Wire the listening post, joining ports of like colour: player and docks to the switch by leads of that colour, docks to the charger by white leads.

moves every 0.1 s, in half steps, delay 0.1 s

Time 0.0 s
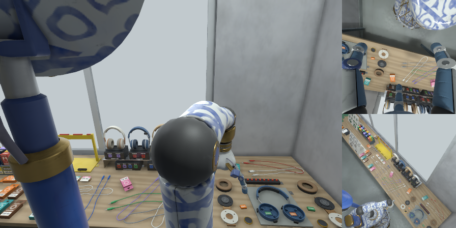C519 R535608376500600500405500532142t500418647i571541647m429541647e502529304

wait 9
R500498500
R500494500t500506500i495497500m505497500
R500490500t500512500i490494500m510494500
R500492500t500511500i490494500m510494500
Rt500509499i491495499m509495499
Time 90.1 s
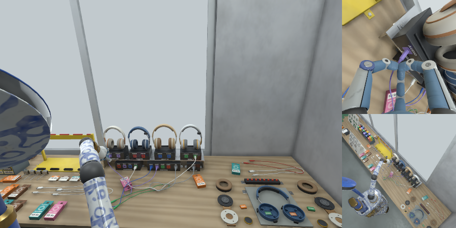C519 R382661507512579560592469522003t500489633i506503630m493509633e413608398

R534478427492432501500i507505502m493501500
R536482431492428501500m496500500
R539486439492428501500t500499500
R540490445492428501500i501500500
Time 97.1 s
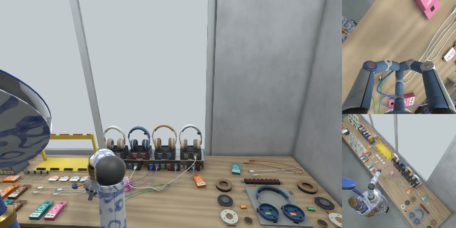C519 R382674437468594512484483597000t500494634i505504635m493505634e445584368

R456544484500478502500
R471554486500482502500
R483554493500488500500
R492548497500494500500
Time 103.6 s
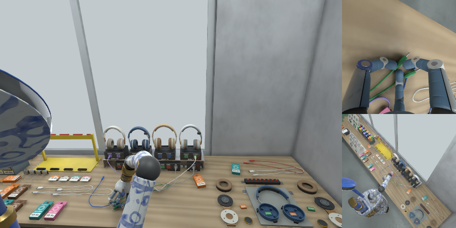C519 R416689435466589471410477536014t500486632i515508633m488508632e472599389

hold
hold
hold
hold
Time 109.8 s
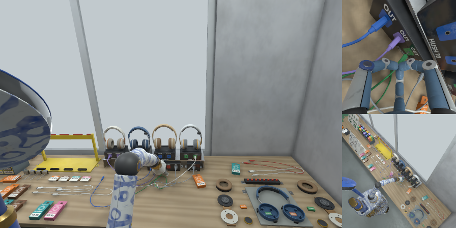C519 R474682498513575565593467519001t500490633i507503631m494505634e453594389

Rt500505497i496499498
Ri495498497m508494493
hold
R500498504
R501498508
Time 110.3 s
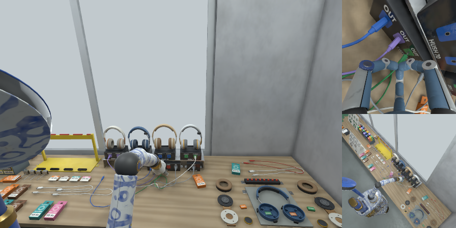C519 R474682498513575565593467519001t500490633i507503631m494505634e453594390

hold
hold
hold
R500500498t500506496i495498497m510493493
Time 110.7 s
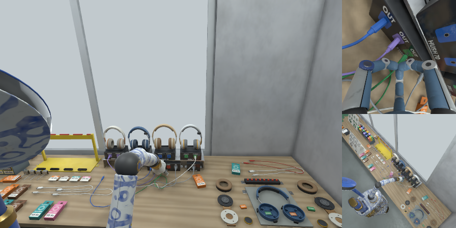C519 R474682499513575565593467519001t500490633i506502631m493505634e453594390

R499500490t500509494i492497494m512492489
R499500484t500508495i493497495m511492491
R498498480t500508494i492497494m512491489
R498498482t500506496i494498497m509493492
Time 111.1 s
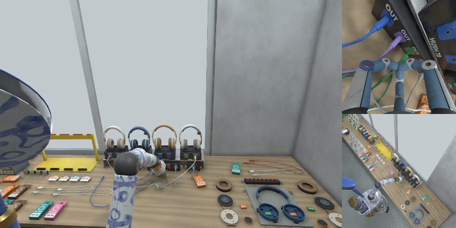C519 R473682497513575565593467519001t500490633i506502631m494505634e453593389

R501500484
R501500490i494498496
hold
hold
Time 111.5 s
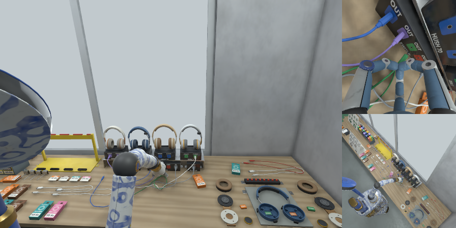C519 R473682494513575565593467519001t500490633i506502631m494505634e453592386

hold
R497494510494498501500
R494488519490496499500
R498494518
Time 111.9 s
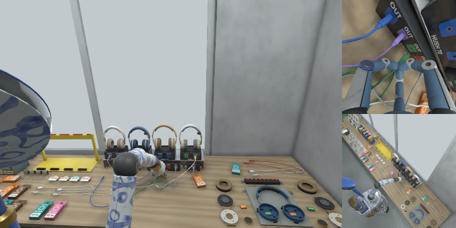C519 R473681495513577563592468520001t500490633i506502631m494505634e453592387

R503502510
R506508505
R506508503
R506508505
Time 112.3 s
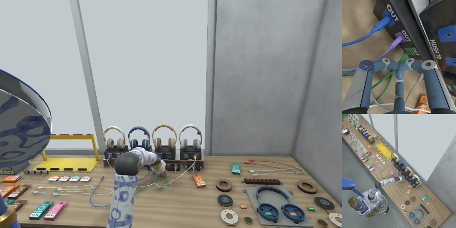C519 R473682497512578562592468522001t500490633i506502631m494505634e453594389

R506506505
R502504506
R501498508
Rt500507495i493498496m511492491
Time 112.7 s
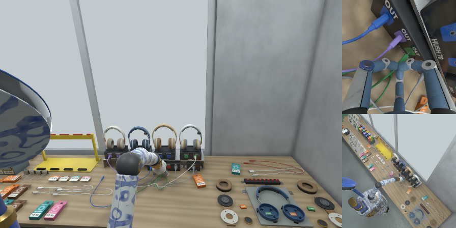C519 R474683498512578562592468522001t500490633i506502630m494505634e454595390

Rt500508494i492497495m512491490
Rt500509494i491497494m513491489
hold
Rt500510493i490496493m514490487
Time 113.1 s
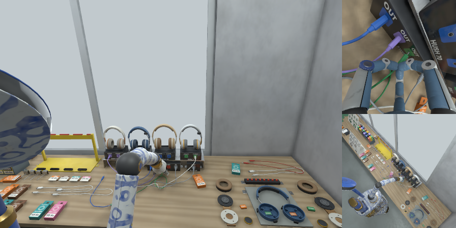C519 R474682498512578562592468522000t500490633i506502630m494505634e454595391

R497496506t500515488i484492486m520487479
R495492508t500517487i482491484m522485477
R495494510
R497498512
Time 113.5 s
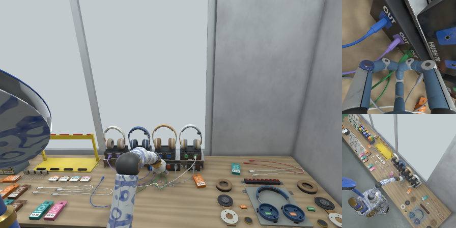C519 R474681499512578562592468522000t500490633i506502630m494505634e454595391

R499500516m523485476
R500500520
R500500522
R498500522
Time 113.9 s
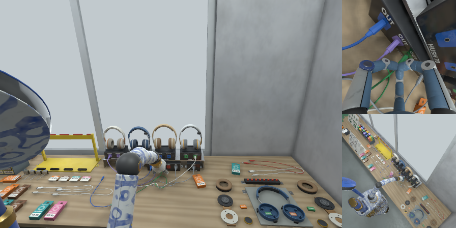C519 R474681500512578561592468522000t500490633i505502630m493505634e454596392

R499502516
hold
R499500512
R499500506
R500500502
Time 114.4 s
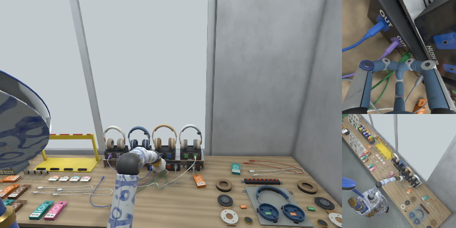C519 R474681501512578561592468522000t500490633i505502630m493505634e454596392

R500500498
R500500496
Rt500516487i483492485m522486477
Rt500514490i486493489m519487482
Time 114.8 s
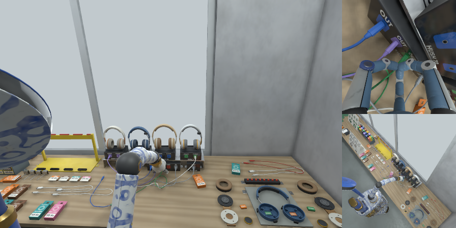C519 R473681501512578562592468522000t500490633i506502631m494506635e454595392

Rt500515488i484492486m521486479
Rt500516488i483492485m521486478
R497494488t500511490i488495489m516489483
R494486476t500501496i499501497m503496492
R481472459498498502500t500492499i509506501m491502497
R466460449t500490501i509507502m489505500
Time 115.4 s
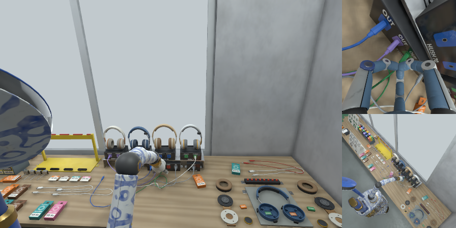C519 R473681499513578562592468522000t500492632i506502631m495505633e453594390

R441456445496498500500i508506503
R415454447494496501500m495503501
R396458457492496501500
R387464467490496503500
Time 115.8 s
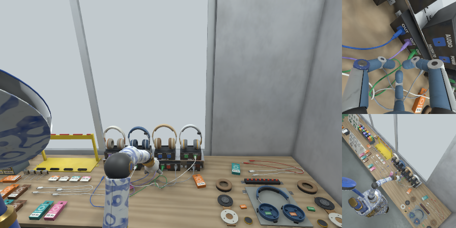C519 R461672488511579561592469525019t500482633i515508632m485509633e447587378

R380474476490494503500
R380480482490494501500
R379488488490494501500
R375492490492494501500e475506512
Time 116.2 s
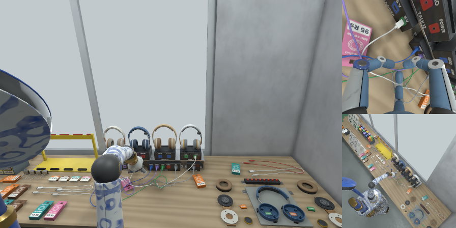C519 R437666482508583556591472530020t500482633i515509632m484509632e440585372

R375496492492494503500
R377498494492494503500
R375504496492494501500
R375506494492494501500
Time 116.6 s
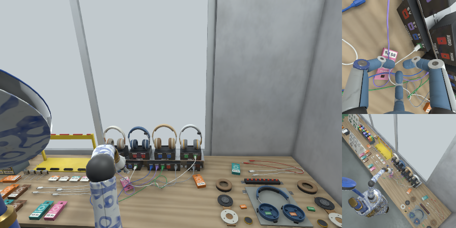C519 R412665480505586551590474535020t500482633i515509632m484509632e434587376

R379510492492494501500
R385514494494494502500
R397522495
R415528497498498500500
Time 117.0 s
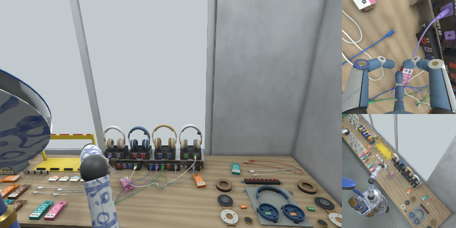C519 R386667479503589546589477540020t500482633i515509632m484509632e424592382

R442534501498498500500
R466534507
R489522507
R496508502
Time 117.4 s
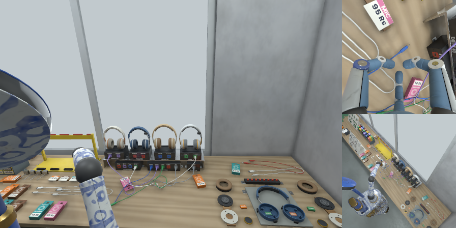C519 R373674479502589545588477541020t500482633i515509632m484509632e417597387

hold
hold
R503520518
R507540536502498500500
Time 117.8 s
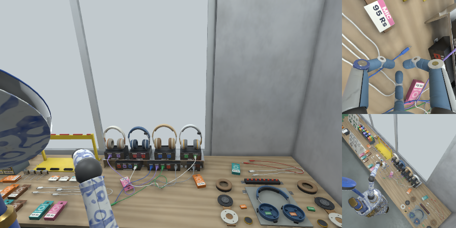C519 R373675479502589545588478541020t500482633i515509632m484509632e416598387

R508554546
R507554540
R504548530
R503540516
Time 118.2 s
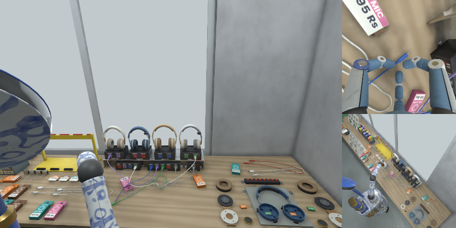C519 R374684487501589545588477542020t500482633i515509632m484509632e414604394

R501522506
hold
R502508500
Rt500498502m499499501
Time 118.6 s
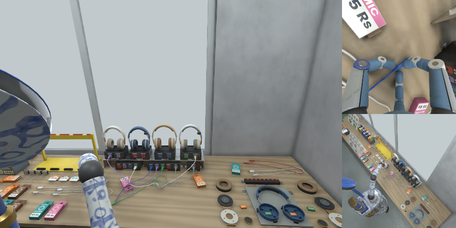C519 R374689489501589546588478542019t500483631i515509632m485510632e413606396

Rt500501501i498499500m501498501
Rt500504501i496498500m503497501
hold
Rt500503501i496498500m503497501
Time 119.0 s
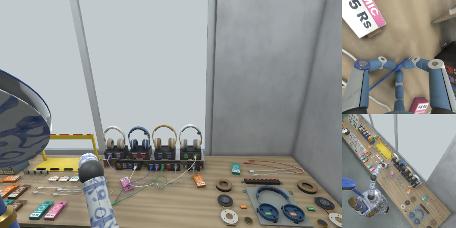C519 R374689489501589546588478542016t500484632i515509632m486509632e414606396

Rt500504501i496498501m504498501
Ri497498501m503498500
hold
Rt500501499i501500501m502499499
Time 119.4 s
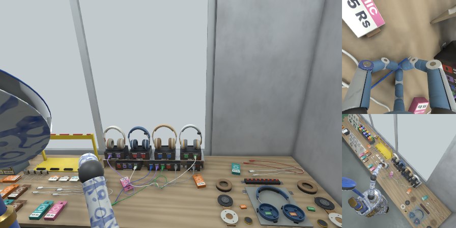C519 R374689489501589546588477542007t500489633i511507630m490506633e413606396

Rt500503497i498498499m505497496
Rt500504497i497498499m506496495
R500506500i495497499m507495495
R500500500t500505497
R500492500t500505496i496498499m508494494
R500484500t500506496i497499500m508494494
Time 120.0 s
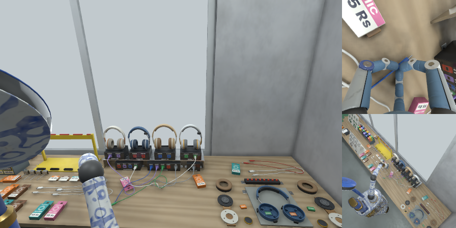C519 R374689489501589546588477542004t500490632i508505629m492506632e413606396

R500476500i499500501
R500472500t500504498i499499501m506495496
R500470500
R500468498i500500501m505495496
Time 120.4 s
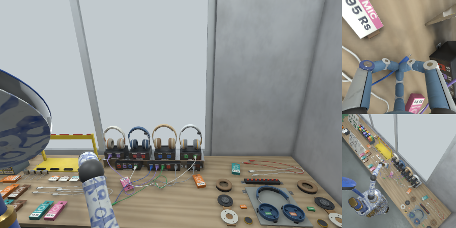C519 R374684489501589546588477542002t500490632i507504629m492506633e414605395

R500468500t500504498m504496497
R500478500t500503498i502501501m503497497
Rt500503499i502501502m503497498
hold
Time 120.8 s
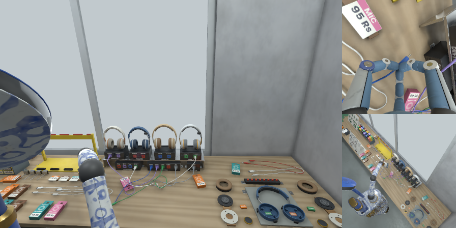C519 R374679489501589546588477542002t500491633i507504629m492506633e415604394

Rt500502499
R500496500t500503498i500500501
R500476500t500504497i499500500m505495496
R500450500
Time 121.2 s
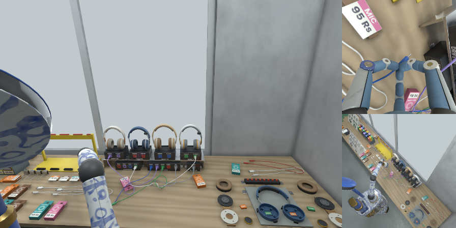C519 R374678489501589546588477542002t500491633i507504630m492506634e415603394

R504422500504500500500
R512406499506500499500i499499500
R534400495508500499500
R559408491508502499500
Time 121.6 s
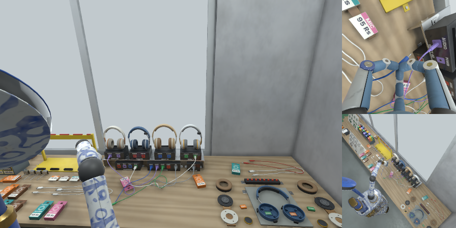C519 R376662489501587548588476541002t500491633i507504630m492506634e417600391

R585426489510502499500
R599446488510502499500
R609460487512502499500
R611466485512502499500
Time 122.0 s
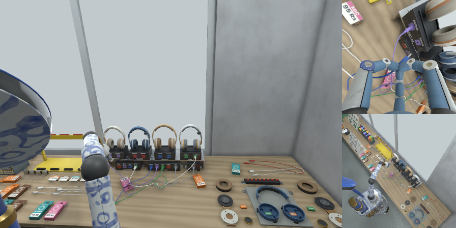C519 R394648487502584555588473538002t500491633i507504630m492506634e426591382

R613470485512502499500
R613474485512502501500
R615478484508502499500
R615478484
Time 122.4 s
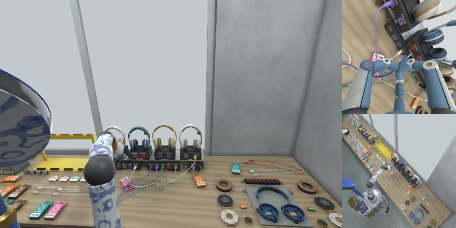C519 R417642484503578563589469535002t500491633i507504630m492506634e437584369

R613480487498502500500
R615482486496504500500
R615488486494504499500
R615494486494502499500
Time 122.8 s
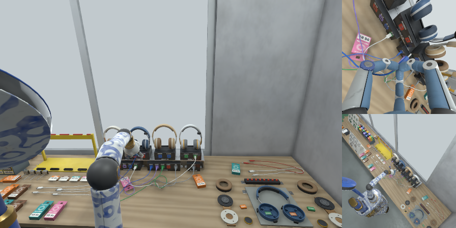C519 R441638480504578562589469534002t500491633i507504630m492506634e443582362

R617504486494502501500
R607518489494502501500
R583552503
R552582522496502498500
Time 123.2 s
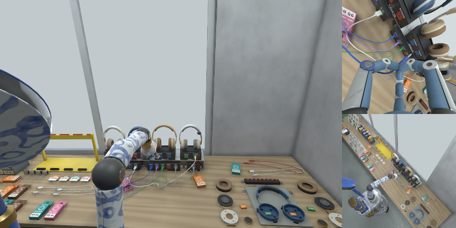C519 R464640478504581559589471534002t500491633i507504630m492506634e446582362

R524594546
R509586563t500505497m506495495
R504564570498500500500i498499499m507494494
R502544568t500506496
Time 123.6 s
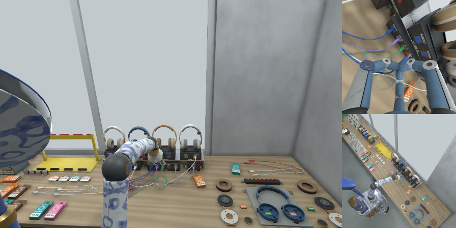C519 R469658488505582557590471534002t500491633i507504630m492506634e448586374

R501526556i497499499
R500514542
R500504524t500505497i499499500m507494495
Rm506495495
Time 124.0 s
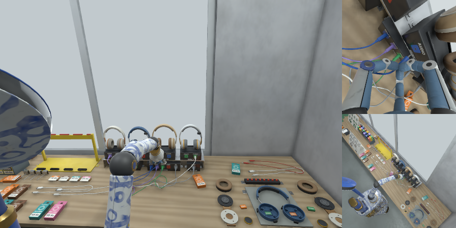C519 R469663499505583556590472534001t500491633i506504630m492506634e450592387

R500498500502500500500i499500500
hold
hold
R497496512504500500500
